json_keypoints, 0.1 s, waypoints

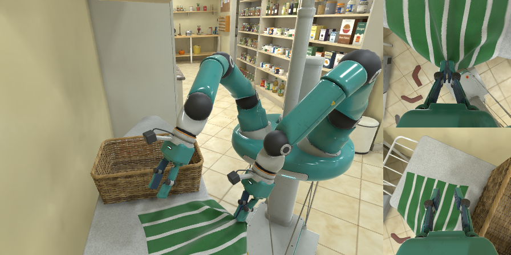R 728 -152 1033, 54 -18 -82, -31 -95 0, 33. L 586 19 913, 34 -22 -91, -55 -83 0, 2. Camera 1051 191 1426, -73 -53 -43, -58 82 -3
{"right": {"points": [663.3, -131.1, 1131.6, 736.6, -127.0, 1033.0, 720.4, -177.4, 1033.1]}, "left": {"points": [544.6, 46.0, 1022.2, 579.9, 10.0, 912.7, 591.9, 28.1, 912.8]}}

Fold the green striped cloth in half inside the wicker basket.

{"right": {"points": [676.1, -120.8, 1108.7, 748.4, -116.0, 1009.5, 732.2, -166.4, 1009.3]}, "left": {"points": [541.2, 46.8, 1022.1, 575.7, 11.2, 912.2, 587.7, 29.5, 912.3]}}
